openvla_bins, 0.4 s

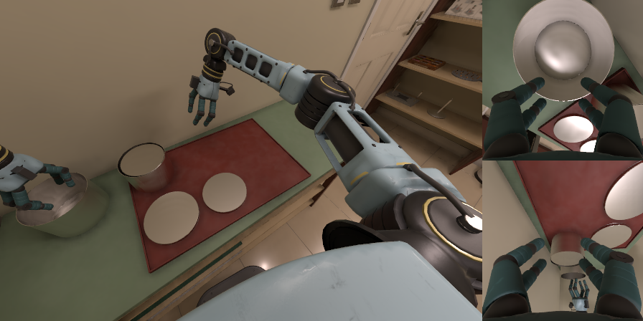R -147 -154 576, -43 69 58, 41 72 -56, 51, tips 19 -34 131, 19 34 131, -19 34 131, -19 -34 131. L -507 88 453, 0 62 78, 22 -77 61, 51, tips 19 34 131, 19 -34 131, -19 -34 131, -19 34 131. Base. Camera 565, 0 -62 -78

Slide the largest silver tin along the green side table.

128 128 128 128 128 128 118 128 128 128 128 128 128 128 128 128 128 128 128 127 139 145 128 128 128 118 128 128 128 128 128 128 128 128 128 128 128 128 128 128 128
